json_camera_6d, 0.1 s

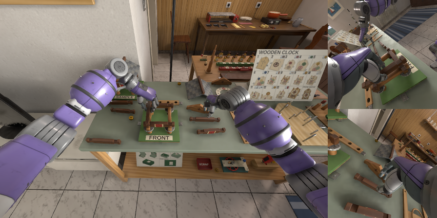R 226 16 629, -1 67 75, 4 -75 67, 28, tips 15 25 125, 24 69 126, 7 68 125, -10 40 66. L -71 0 579, 2 68 74, -100 -5 7, 11, tips 15 -33 124, 24 -60 125, 6 -58 124, -10 -43 56. Base. Head 0 48. Camera 552, 0 -67 -74
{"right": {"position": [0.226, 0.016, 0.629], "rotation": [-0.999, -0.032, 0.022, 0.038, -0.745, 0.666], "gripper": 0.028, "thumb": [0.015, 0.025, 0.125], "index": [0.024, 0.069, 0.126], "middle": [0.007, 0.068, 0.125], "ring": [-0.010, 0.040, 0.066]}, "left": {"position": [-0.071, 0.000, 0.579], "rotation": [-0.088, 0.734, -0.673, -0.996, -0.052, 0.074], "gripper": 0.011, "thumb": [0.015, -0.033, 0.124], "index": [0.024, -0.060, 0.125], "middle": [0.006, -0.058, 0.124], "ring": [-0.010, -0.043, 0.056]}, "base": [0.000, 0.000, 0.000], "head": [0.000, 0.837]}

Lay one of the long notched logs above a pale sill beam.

{"right": {"position": [0.226, 0.016, 0.629], "rotation": [-0.999, -0.032, 0.022, 0.038, -0.745, 0.666], "gripper": 0.028, "thumb": [0.015, 0.025, 0.125], "index": [0.024, 0.069, 0.126], "middle": [0.007, 0.068, 0.125], "ring": [-0.010, 0.040, 0.066]}, "left": {"position": [-0.071, 0.005, 0.583], "rotation": [-0.095, 0.715, -0.693, -0.995, -0.061, 0.073], "gripper": 0.000, "thumb": [0.015, -0.052, 0.117], "index": [0.023, -0.055, 0.123], "middle": [0.005, -0.045, 0.118], "ring": [-0.010, -0.042, 0.056]}, "base": [0.000, 0.000, 0.000], "head": [-0.001, 0.837]}
